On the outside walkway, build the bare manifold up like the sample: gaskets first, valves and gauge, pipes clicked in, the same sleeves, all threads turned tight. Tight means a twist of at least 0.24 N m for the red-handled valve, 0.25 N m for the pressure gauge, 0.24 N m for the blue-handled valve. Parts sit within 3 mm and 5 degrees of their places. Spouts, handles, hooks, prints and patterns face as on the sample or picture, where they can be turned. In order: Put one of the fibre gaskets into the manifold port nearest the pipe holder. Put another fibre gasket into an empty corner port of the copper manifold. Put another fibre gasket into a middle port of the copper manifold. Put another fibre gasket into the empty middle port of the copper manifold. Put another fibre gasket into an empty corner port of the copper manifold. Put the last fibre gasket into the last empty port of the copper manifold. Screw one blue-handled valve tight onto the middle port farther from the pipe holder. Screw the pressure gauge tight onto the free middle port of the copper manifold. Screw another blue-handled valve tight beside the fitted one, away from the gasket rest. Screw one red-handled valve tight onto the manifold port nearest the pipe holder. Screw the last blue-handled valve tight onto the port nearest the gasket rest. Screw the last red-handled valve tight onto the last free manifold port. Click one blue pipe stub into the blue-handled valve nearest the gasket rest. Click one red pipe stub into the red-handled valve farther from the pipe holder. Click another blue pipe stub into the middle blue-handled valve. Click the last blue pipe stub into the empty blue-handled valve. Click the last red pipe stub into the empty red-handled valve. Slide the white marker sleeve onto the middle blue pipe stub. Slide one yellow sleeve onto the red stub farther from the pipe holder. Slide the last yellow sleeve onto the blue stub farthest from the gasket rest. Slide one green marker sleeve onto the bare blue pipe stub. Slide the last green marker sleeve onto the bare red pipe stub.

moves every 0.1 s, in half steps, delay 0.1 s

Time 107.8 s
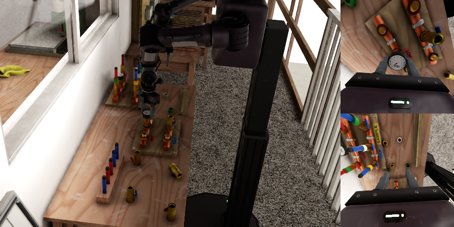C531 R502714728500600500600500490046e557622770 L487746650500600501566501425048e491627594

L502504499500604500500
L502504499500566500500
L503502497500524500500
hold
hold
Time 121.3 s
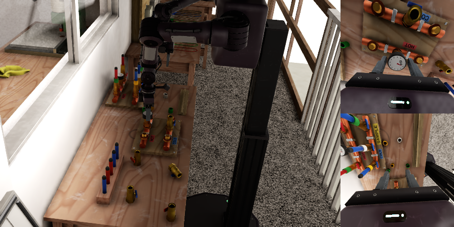C531 R502714729500600500600500490046e557622770 L487747650501600500512500401059e491623599

L502500499499492502500
L502500499499452502500
L502500499500408500500
L501500498502386501500
L501500498502382501500
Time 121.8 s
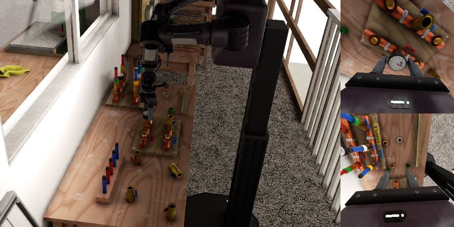C531 R502714729500600500600500490046e557622770 L488746650500600500546500411060e491626596

L503502497500384500500
L503502497500384500500
L501500498500384500500
L501500498500384500500
L502500499500384500500
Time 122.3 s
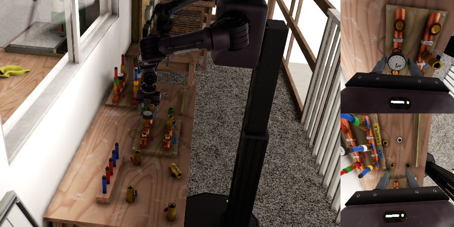C531 R502714729500600500600500490046e557622770 L487746650500600500600500502060e493637588

L502500499500384500500
L501502498500384500500
L502502499500384500500
L502500499499384502500
L501500498499384502500
